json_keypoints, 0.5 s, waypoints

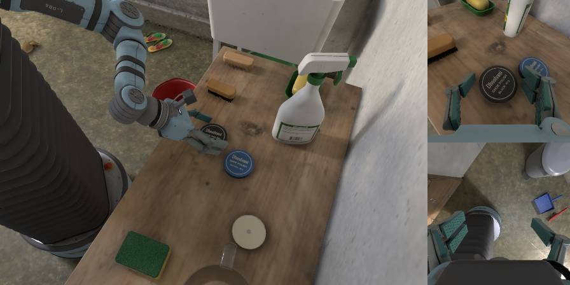R 455 -212 819, 0 0 -100, 0 -100 0, 120. L 298 583 853, 11 74 -66, 99 -4 12, 90. Camera 673 454 1448, -50 17 -85, 34 94 -1
{"right": {"points": [454.8, -211.9, 938.9, 454.9, -141.9, 818.9, 454.9, -281.9, 819.0]}, "left": {"points": [285.1, 494.1, 932.8, 352.6, 580.8, 859.5, 243.1, 584.8, 846.5]}}

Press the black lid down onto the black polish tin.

{"right": {"points": [454.8, -211.9, 938.9, 454.9, -141.9, 818.9, 454.9, -281.9, 818.9]}, "left": {"points": [283.4, 494.3, 956.6, 331.9, 581.6, 880.9, 260.6, 584.2, 872.5]}}
